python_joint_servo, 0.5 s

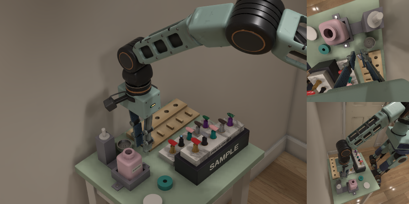R joints -49 63 -25 70 28 53 93, 537 354 44, -1 0 -100, 96 28 -1, 21. Torso joints 400. Base. Camera -366 782 990, 69 -36 -63, -49 -87 -4
arm.servo_j([-0.847, 1.102, -0.433, 1.214, 0.489, 0.932, 1.619])
arm.gripper.move(0.021)
torso.move(0.400)
base.move(0.000, 0.000, 0.000)

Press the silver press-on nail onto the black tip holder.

arm.servo_j([-0.847, 1.099, -0.434, 1.215, 0.488, 0.935, 1.619])
arm.gripper.move(0.060)
